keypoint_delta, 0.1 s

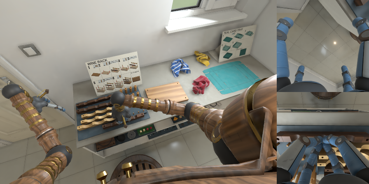R -108 868 345, 1 100 0, -90 0 44, 6, tips 0 -13 180, 13 0 179, 0 13 179, -13 0 180. L -639 816 357, 0 100 0, 95 0 30, 195, tips 0 110 179, 110 0 179, 0 -110 179, -110 0 179. Base. Head -18 56. Camera 941, 0 83 56, 100 0 0

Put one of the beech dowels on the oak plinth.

R498513499496501503504501499t500501500i499500500m500499500r501500499 L500500500500500500500500500 B500500500
